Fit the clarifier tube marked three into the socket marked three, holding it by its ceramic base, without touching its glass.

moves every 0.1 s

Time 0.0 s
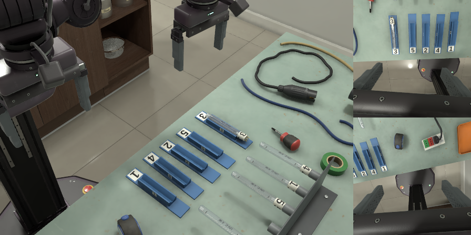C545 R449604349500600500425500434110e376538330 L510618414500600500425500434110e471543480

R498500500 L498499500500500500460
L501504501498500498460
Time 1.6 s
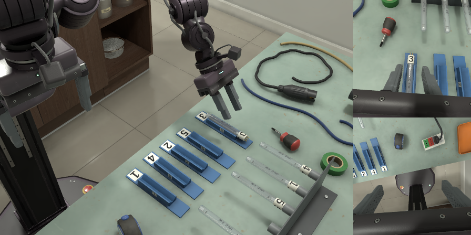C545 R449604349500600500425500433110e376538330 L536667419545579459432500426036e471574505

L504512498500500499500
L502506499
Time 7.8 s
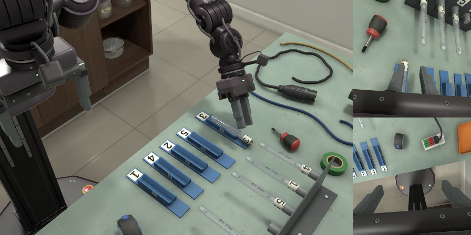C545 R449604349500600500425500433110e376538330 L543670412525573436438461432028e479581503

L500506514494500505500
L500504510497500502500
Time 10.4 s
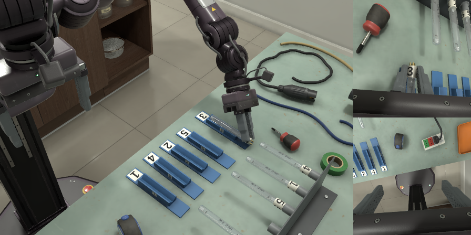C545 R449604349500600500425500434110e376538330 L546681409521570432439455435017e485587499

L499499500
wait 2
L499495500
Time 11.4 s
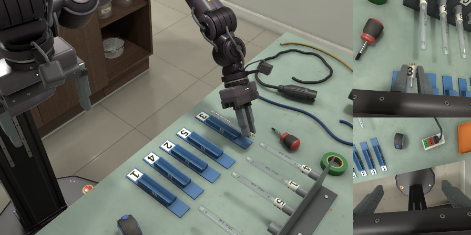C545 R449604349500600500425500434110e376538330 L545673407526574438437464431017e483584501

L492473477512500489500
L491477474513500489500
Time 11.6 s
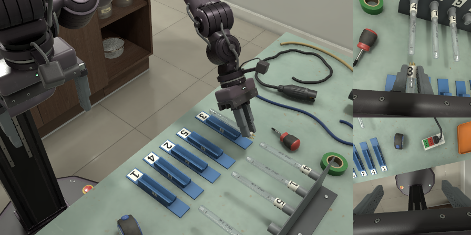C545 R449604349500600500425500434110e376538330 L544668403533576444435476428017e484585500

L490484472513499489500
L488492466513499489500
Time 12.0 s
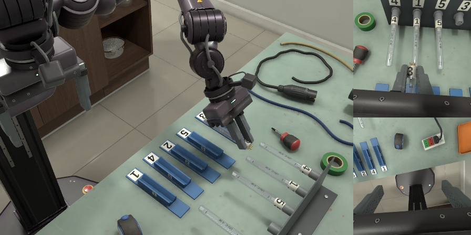C545 R449604349500600500425500434110e376538330 L539662387548579462433504426017e498601487

L485500457512500489500e536542428
L488498466509500491500e525519438
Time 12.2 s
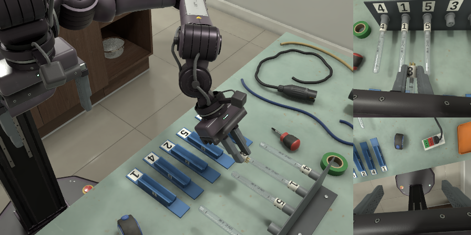C545 R449604349500600500425500433110e376538330 L537662380553578467434514426017e506610472

L490499478507500494500e516496454
L492499485505500496500e511478465
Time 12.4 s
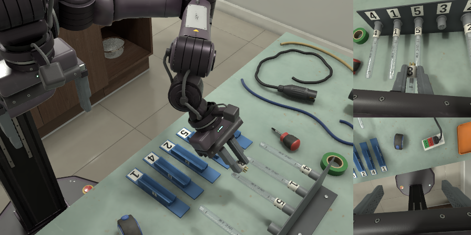C545 R449604349500600500425500434110e376538330 L535662373558577472435522427017e510609462

L493499487504500496500e510469470
L494500487504500496500e508467468
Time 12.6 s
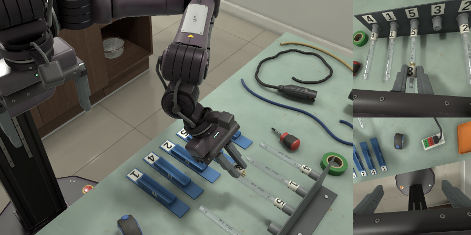C545 R449604349500600500425500434110e376538330 L533662369561575475436528429017e512603456

L493500484506500496500e504466460
L491499479508499494500e499457442
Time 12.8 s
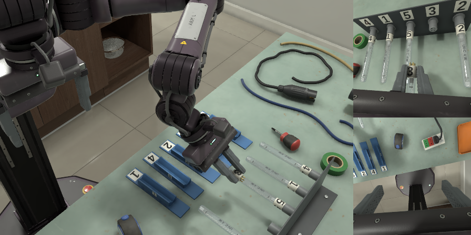C545 R449604349500600500425500433110e376538330 L532662365563575478437533430017e513595447

L492500476509499492500e492456434
L496503477507499493500e488471444
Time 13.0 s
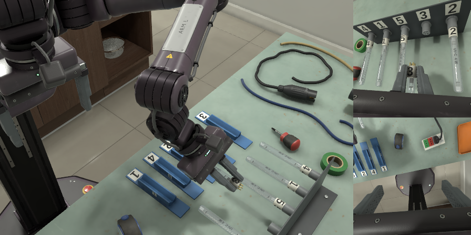C545 R449604349500600500425500434110e376538330 L531662361566573482439539431017e511585432

L500508481505500496500e489488459
L506514486e494501475
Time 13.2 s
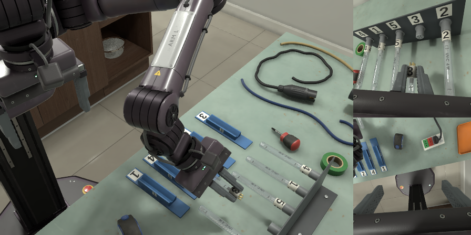C545 R449604349500600500425500434110e376538330 L530664356570570486441545433017e509582423

L511517488
L513513488
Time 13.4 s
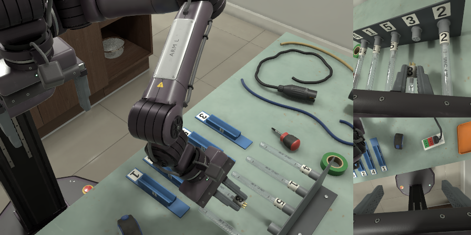C545 R449604349500600500425500433110e376538330 L533668353570570487442547434017e509583421

L512506488
L509501489
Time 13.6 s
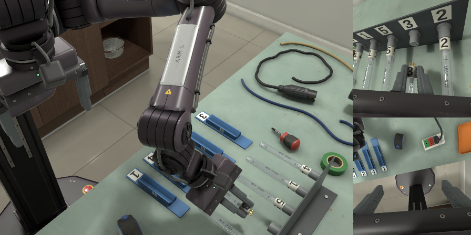C545 R449604349500600500425500433110e376538330 L537670350570570487441546434017e509585420

L507499492500500499500
L504498495
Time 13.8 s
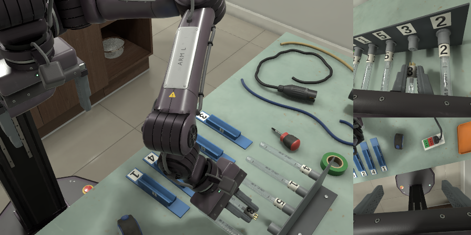C545 R449604349500600500425500434110e376538330 L538670348570570487441547434017e508585419

L502499497
hold
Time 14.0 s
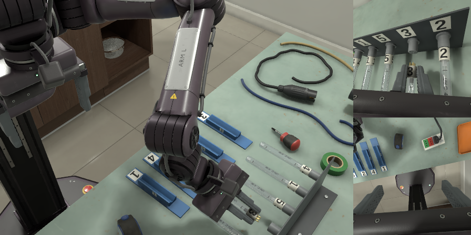C545 R449604349500600500425500434110e376538330 L539670347571570487442547434017e508585418

hold
L502498498
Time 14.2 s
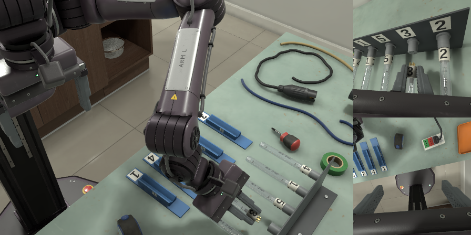C545 R449604349500600500425500434110e376538330 L539670347571570487442547434017e508585418

L505498496499499501500
L506499495
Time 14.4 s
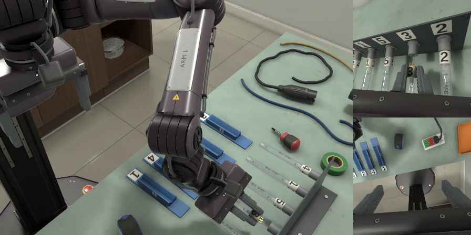C545 R449604349500600500425500434110e376538330 L540670346571570487442547434017e508586418

L506499495
L504499496
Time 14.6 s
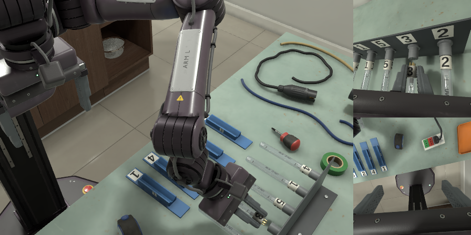C545 R449604349500600500425500434110e376538330 L542670345570570487442546433017e508586417

L503499497
L502499497
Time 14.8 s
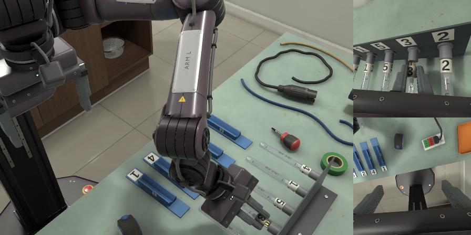C545 R449604349500600500425500434110e376538330 L543670344570570487442546433017e508586417

L502499496
L504498496
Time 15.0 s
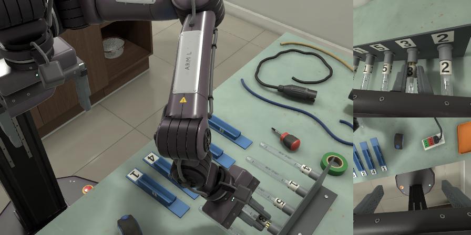C545 R449604349500600500425500433110e376538330 L544670343570570487442546433017e508586417

L505498495
L506498494
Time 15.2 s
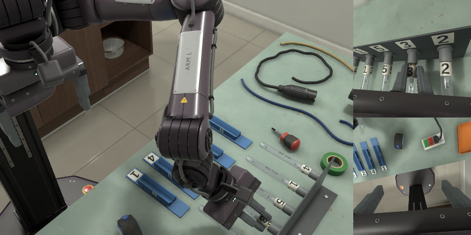C545 R449604349500600500425500433110e376538330 L544670343569571488441546433017e508587416

L507498493
hold
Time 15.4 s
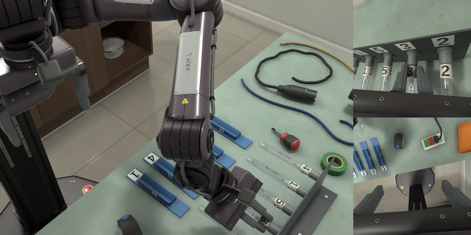C545 R449604349500600500425500433110e376538330 L545670342569571488441546433017e507587416

hold
R499500500 L502498498
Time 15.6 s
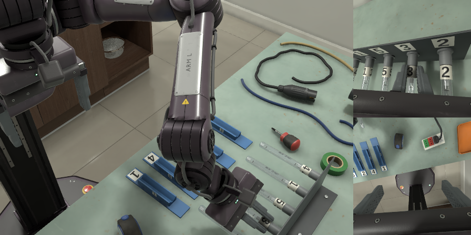C545 R449604349500600500425500433110e376538330 L545670342569571488441546433017e507587416

L500498500
L498498501
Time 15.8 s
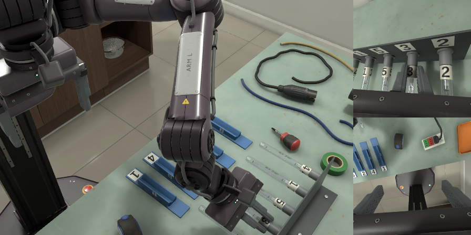C545 R449604349500600500425500434110e376538330 L545670342570571487441546433017e508587416

L497498502e499497498
hold
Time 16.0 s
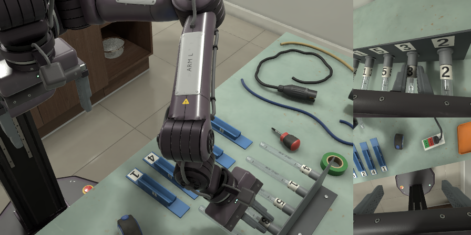C545 R449605349500600500425500434110e376538330 L545670342570570487442546433017e508586416

R497499501
L497498501
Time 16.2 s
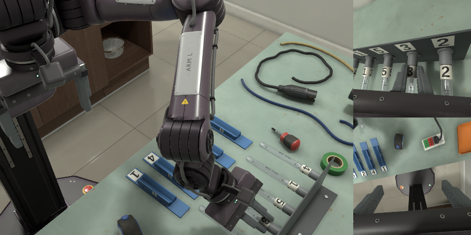C545 R449604349500600500425500434110e376538330 L545670342570570487442546433017e508586416

hold
L497498501500500500515
L498498501
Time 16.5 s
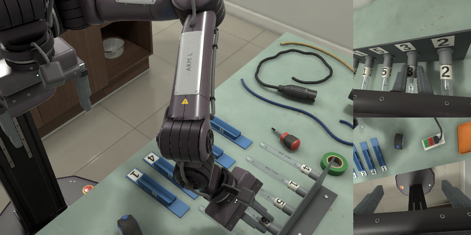C545 R449604349500600500425500433110e376538330 L545670342570570487441545433017e508586416

L499498500
hold
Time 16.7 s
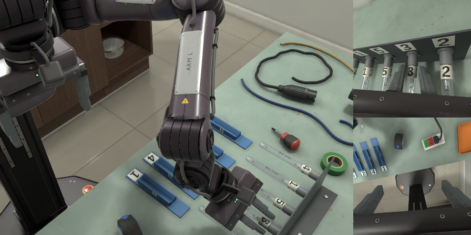C545 R449604349500600500425500433110e376538330 L545670343570570487441546433032e508586416

L498498499
L495495500
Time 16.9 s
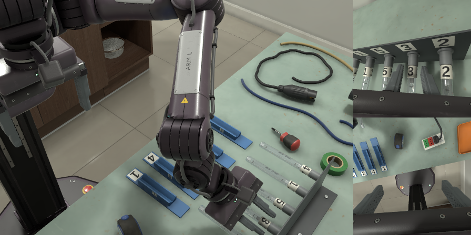C545 R449604349500600500425500433110e376538330 L545670342570570487441546433032e508586416

L492489500
L486482499
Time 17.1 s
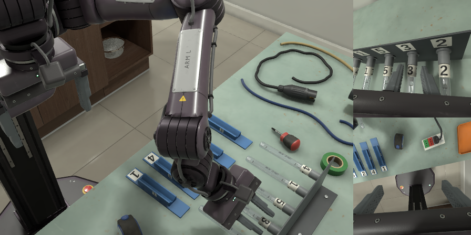C545 R449604349500600500425500434110e376538330 L543668342570570487441545433032e507585416

R498499501 L482475499
L480468498e492479494
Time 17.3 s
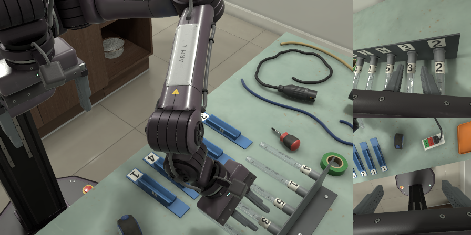C545 R449604349500600500425500434110e376538330 L540663342570570486441545433032e507583416

L481463498501500499540e486467491
L483463499501499499540e483464492
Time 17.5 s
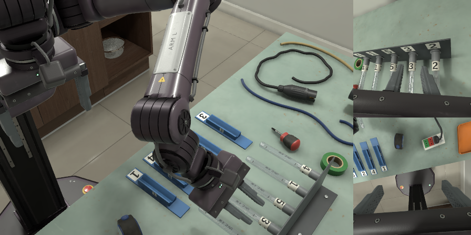C545 R449604349500600500425500434110e376538330 L536655341570570486441546433032e504575415

L484466500500499500540e483466495
L487473500500500500540e485473497
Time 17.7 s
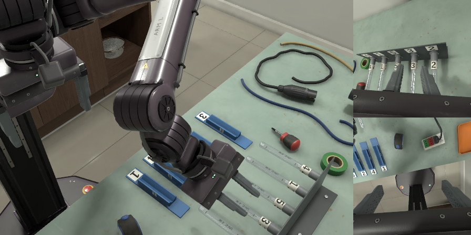C545 R449604349500600500425500434110e376538330 L532647341570570487442546433032e500567414

L491481500500500500540e490484498
L495490500500500500540
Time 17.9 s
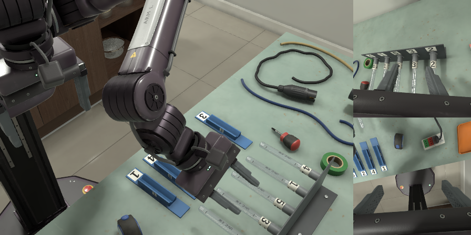C545 R449604349500600500425500433110e376538330 L530643341570570487442546433057e498563414

L498496500500500500540
L499499500500500500539
